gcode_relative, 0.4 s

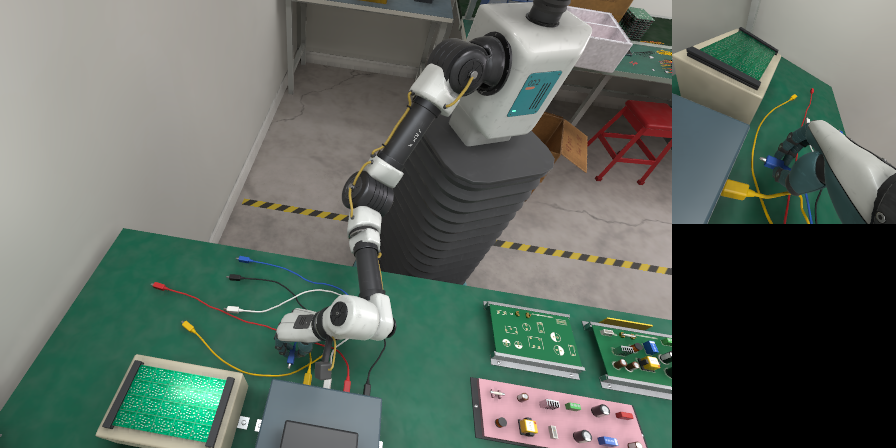R 368 -619 73, 10 -7 -99, -58 -82 0, 8, tips 16 36 124, 24 59 125, 6 58 125, -10 44 56, -22 42 51. Base. Camera 627 -660 870, -58 23 -78, 28 96 8

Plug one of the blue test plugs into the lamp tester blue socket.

G91 G1 X12.6 Y-4.8 Z-2.2 A0.0 B0.0 C0.0 S0.0
M100 (thumb) -0.2 -5.2 2.4
M100 (index) 0.9 2.5 1.0
M100 (middle) 0.3 2.3 1.0
